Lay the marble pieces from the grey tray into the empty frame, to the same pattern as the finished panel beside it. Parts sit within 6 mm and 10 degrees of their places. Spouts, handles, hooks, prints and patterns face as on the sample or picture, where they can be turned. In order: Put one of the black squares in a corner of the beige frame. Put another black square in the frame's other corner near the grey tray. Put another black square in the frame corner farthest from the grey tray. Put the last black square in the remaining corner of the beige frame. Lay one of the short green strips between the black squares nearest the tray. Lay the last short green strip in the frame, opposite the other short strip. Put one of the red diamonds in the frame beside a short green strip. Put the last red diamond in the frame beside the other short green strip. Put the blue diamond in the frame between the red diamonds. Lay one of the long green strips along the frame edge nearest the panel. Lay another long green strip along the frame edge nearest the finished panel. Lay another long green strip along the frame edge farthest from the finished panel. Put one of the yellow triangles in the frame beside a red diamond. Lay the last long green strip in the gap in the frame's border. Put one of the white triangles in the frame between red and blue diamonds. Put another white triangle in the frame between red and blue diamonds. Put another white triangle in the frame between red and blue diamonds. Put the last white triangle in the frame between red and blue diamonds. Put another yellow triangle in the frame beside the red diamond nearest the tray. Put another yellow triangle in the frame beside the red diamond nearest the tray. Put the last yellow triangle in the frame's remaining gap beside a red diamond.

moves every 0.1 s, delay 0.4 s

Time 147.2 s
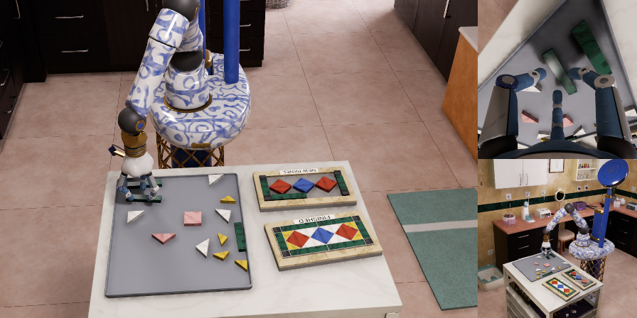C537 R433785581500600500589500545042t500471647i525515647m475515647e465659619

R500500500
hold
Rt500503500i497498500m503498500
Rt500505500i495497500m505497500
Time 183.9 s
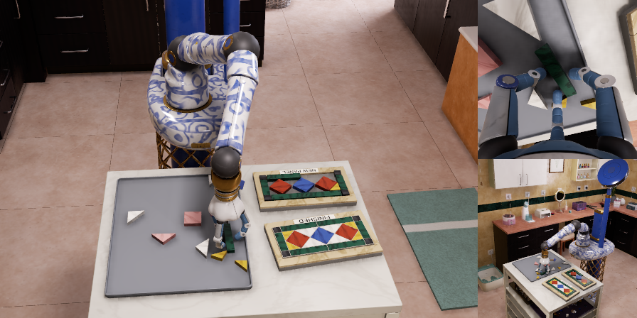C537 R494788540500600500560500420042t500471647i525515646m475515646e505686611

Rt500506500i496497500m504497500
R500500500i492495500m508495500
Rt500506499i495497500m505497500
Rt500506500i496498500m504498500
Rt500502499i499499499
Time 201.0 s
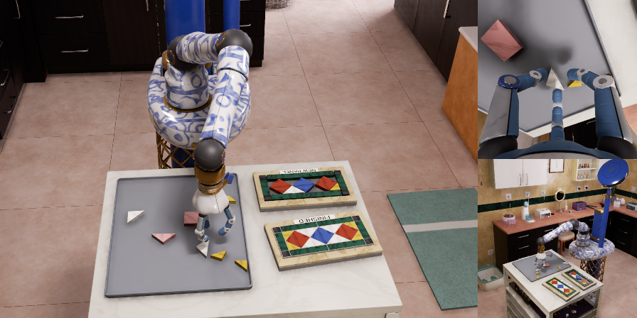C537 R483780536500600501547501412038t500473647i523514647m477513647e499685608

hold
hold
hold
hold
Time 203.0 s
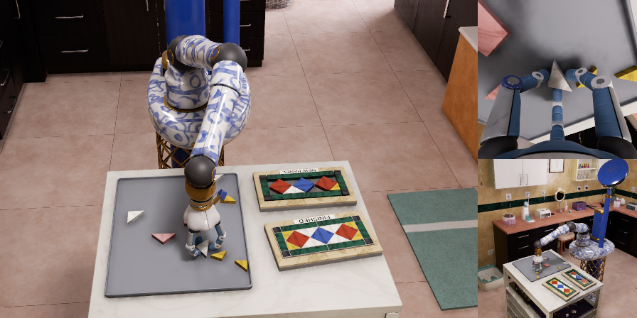C537 R479788533500600500543500410029t500478647i520511647m480511647e496691604

hold
Ri496498498
hold
hold
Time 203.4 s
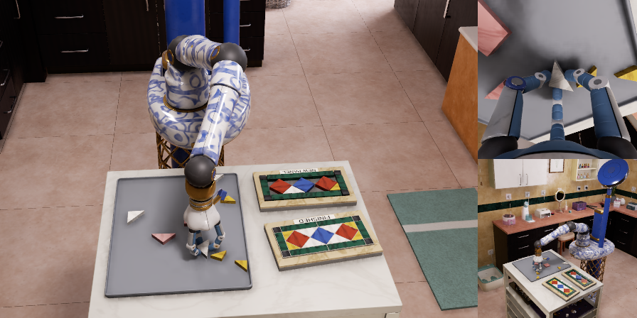C537 R479788533500600500543500410025t500480647i519511647m483510647e496691604

R499496500
R500492501500501500500
R503488502500502500500
R507487504500503500500
R514487510500507500500
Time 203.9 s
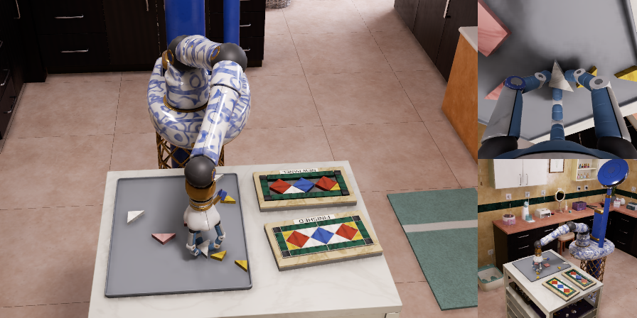C537 R479788533500600500543500410025t500481647i519511646m483510647e496691604

R523488516500511500500e520489517
R534491523500516500500
R542494529500520500500
R549497535500524500500
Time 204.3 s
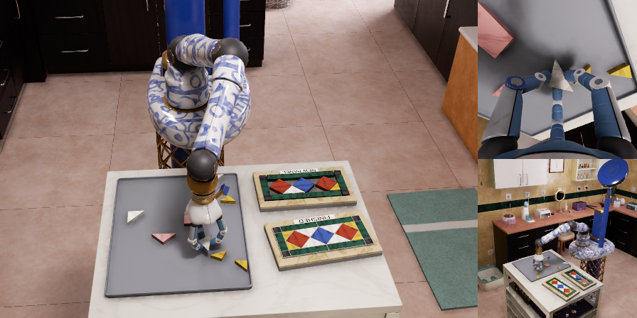C537 R481784534500600500540500408025t500481647i519511646m483510647e497688606

R554499539501527500500e535494537
R557500540501528500500e536498539
R557500540501528500500
R557499540500528500500
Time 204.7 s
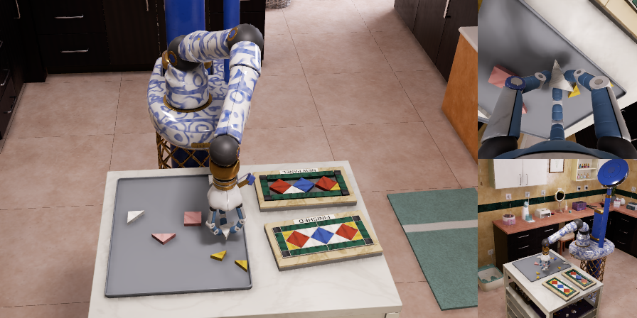C537 R496780544500600499515499401024t500481647i518511646m483510647e507683615

R557500541500528500500
R557500541501529500500e525507541
R556500540501528500500e523510539
R552501536500526500500e519510535
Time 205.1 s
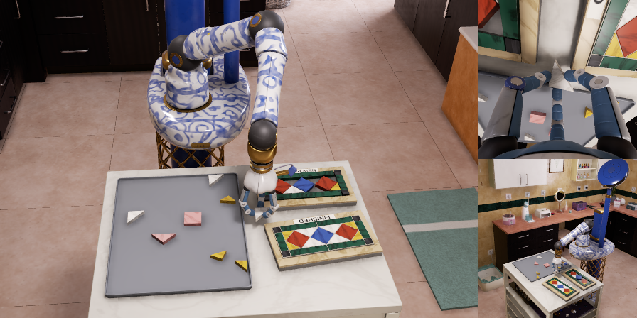C537 R520780561500600499475499403024t500481647i518511646m483510647e521680632

R546501532500523500500e514510529
R536502526500518499500e510509522
R527502519500514499500
R518502512500509499500
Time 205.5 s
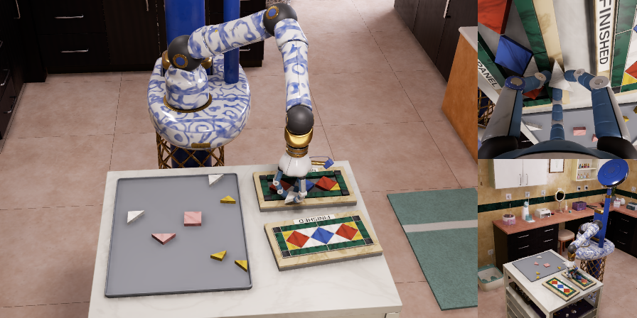C537 R541780576499600499442499418024t500481647i518511646m483510647e532682649

R510502506501505500500
R504501502
hold
R499499500500500499500m505499498
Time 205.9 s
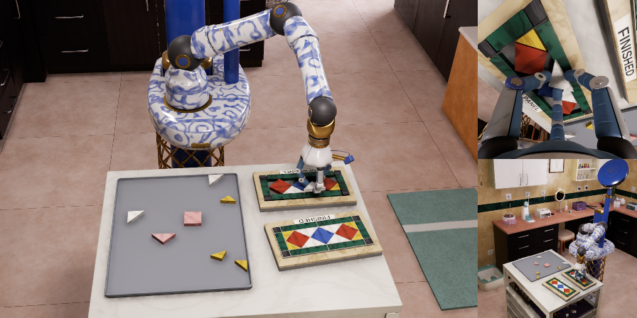C537 R559781588500600499421499439024t500481647i518511646m483510647e537686660

hold
hold
hold
R500501501
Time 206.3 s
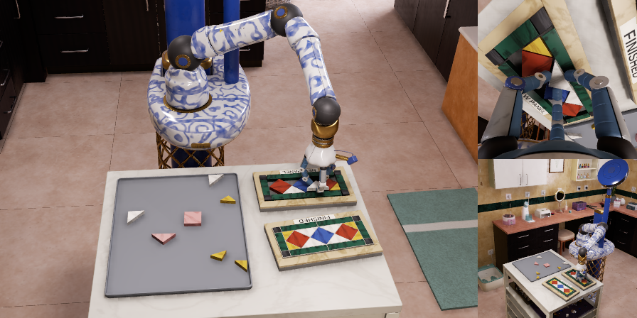C537 R561782589500600500419500441024t500481647i518511646m483510647e537687661

R500503502499500499500
Rm504497498
R500500501500500499500
hold
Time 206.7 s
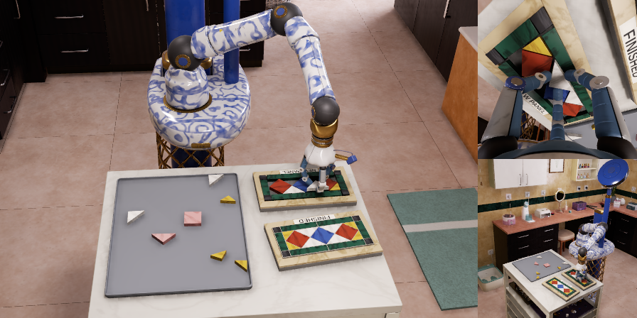C537 R560781589500600500419500441025t500481647i519511646m483511647e537687661

R499500500
hold
hold
Rt500502499i497498499m503498499
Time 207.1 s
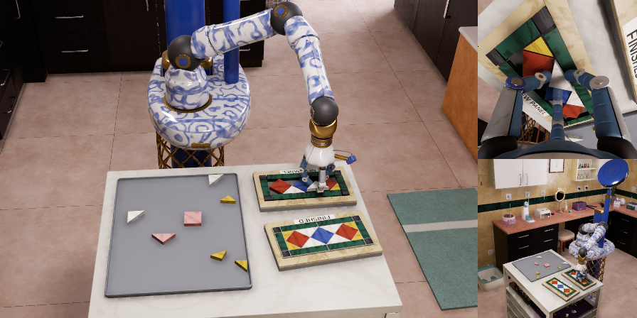C537 R561782590502600499419501441025t500481647i519511646m483511647e537687661

Rt500501500i499499500m501499500
Rt500499500i501500500m499500500
Rt500499500i501501500m499501500
Rt500498500i502501500m498501500
Rt500498500i502501500m498501500
Rt500497500
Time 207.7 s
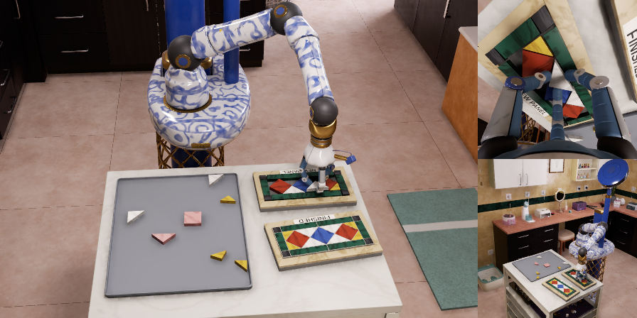C537 R560782590502600499419501441025t500481647i519511647m483511647e537686661

Ri500500499
Ri499500500
hold
hold
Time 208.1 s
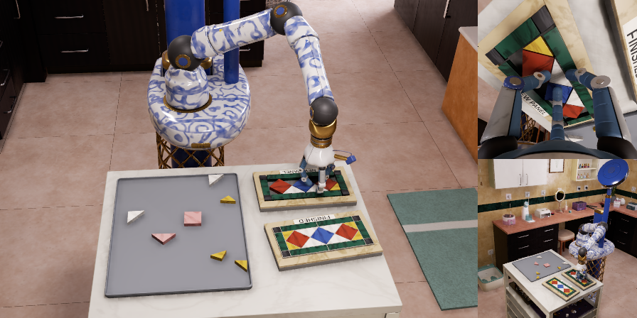C537 R560782590502600499419501441029t500479647i521512647m481512647e537686661

R500496500t500497500i502501500m497502500
R498492500
R490488498500499500500
R479487496500497500500
R464487492500494500500e490483497
R451488490500491501500e487480494
